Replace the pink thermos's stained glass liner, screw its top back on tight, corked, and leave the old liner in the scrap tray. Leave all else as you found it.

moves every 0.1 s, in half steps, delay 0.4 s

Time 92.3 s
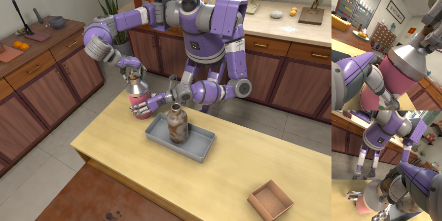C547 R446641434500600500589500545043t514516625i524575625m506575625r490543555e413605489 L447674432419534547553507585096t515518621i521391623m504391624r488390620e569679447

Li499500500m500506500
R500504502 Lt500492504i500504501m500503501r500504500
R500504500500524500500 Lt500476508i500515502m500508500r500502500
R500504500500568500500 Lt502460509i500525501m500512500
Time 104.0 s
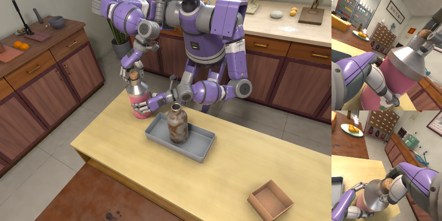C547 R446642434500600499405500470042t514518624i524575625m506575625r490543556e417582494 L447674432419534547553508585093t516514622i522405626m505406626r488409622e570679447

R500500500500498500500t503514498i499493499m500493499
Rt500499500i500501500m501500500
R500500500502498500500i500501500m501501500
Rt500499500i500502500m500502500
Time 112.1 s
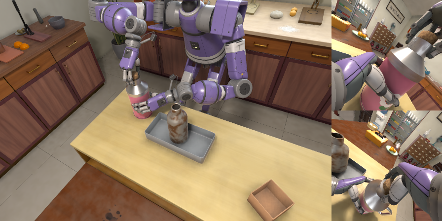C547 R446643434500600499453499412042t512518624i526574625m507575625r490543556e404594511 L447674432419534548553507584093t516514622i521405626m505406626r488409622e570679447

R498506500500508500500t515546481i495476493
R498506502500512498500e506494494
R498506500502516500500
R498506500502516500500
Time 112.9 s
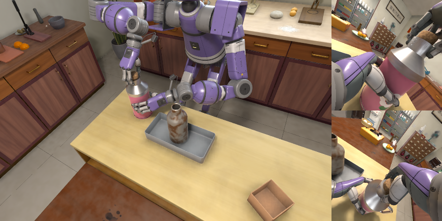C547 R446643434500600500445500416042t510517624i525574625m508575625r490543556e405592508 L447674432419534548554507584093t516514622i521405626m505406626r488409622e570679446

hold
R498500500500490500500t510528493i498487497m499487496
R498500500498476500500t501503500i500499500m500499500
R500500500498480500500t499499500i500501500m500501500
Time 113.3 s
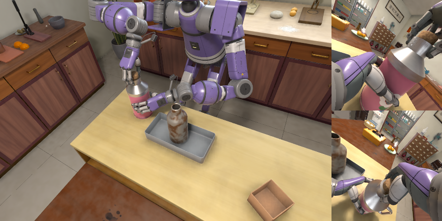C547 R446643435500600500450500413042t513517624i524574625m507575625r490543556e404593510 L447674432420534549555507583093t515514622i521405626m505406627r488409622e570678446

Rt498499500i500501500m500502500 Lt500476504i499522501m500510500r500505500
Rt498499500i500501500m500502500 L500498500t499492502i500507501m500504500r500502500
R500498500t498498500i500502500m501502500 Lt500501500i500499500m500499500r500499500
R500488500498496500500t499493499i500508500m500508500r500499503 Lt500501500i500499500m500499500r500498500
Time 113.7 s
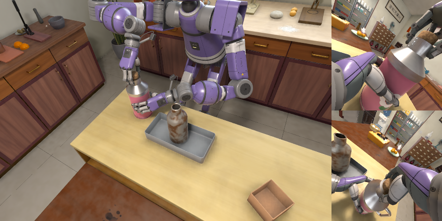C547 R446643435500600499461499408046t515515625i524576625m507576625r490543556e403595513 L447674432420534549554507584093t515514622i521405626m505406627r488409622e570678446

R500472500494490502500t500490499i500512500m500512500r500499505 L500498500t500501500i500498500m500498500r500498500
R500448502490482507500t501490500i500513500m499513500r500499505 Lt501500500i500498500m500497500r500497500
R499430508487476509500i499507500m500507500r500499506 L502498500t501501500i500495500m500492500r500493500
R496432526483472509500t501498500m500502500r500499505e488488559 L512494495t501504497i500487495m500486497r500484497
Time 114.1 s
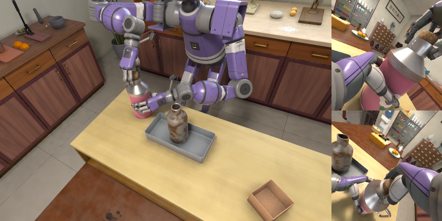C547 R446641434500600498462498407056t513510624i524581625m507581625r490542557e403595513 L447674432420534549554507584096t514518621i521403626m505405627r488407622e570679446

R491450547483472509500r500499504e482500582 L529490490t501510494i500484492m499483493r500479494
R487468565482472507500e481516602 L553480480t501508494i500484491m499486492r500485494
R483480573484474507500r500500501 L572472475t500505496i500487492m499489493r500488494
R484488561488480507500r500500501 L576458472t500501499i500494496
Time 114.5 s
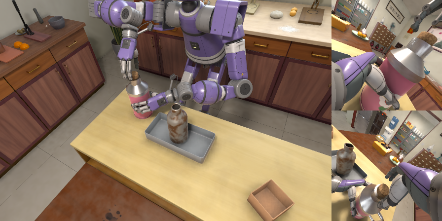C547 R446630436495599489477488403073t514502624i524591625m507591625r490541563e401592520 L448674432419534548554507584096t515520620i521397625m505397626r488399622e571678446

R489494543492486505500 L572452473t500499500r500496497
R495498520496492502500 L555458478t500499500
R498500506 L535470485
L518482493
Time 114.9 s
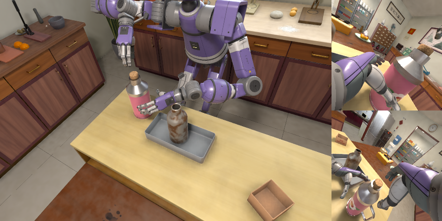C547 R443624449493597477495476403072t515503624i523591625m507590626r490540566e399596541 L461668427419534548553507584096t515528615i521380616m504381617r488381614e584672442

hold
hold
hold
hold
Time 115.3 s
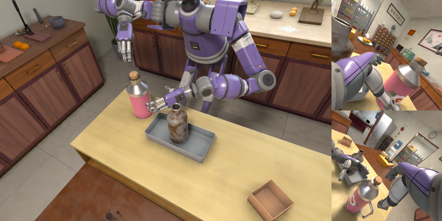C547 R442624452492596475499474403072t515503624i523591625m507590626r490540566e399598545 L469661424419534548553507584096t516526615i521381616m504380617r488380613e592664439

hold
hold
hold
hold
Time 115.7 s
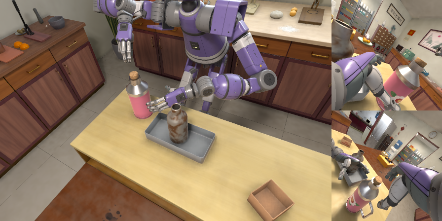C547 R442624452492596475499475403072t515503624i523591625m507590626r490540566e399598545 L469661424419534548553507584096t516526615i521381616m504380617r488380613e592664439

hold
hold
hold
hold
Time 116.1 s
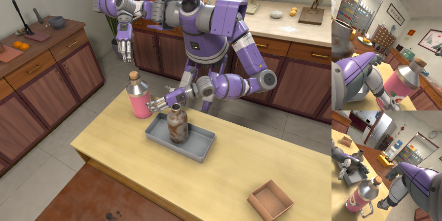C547 R442624452492596475499475403072t515503624i523591625m507590626r490540566e399598545 L469661424419534548553507584096t516526615i521381616m504380617r488380613e592664439

done
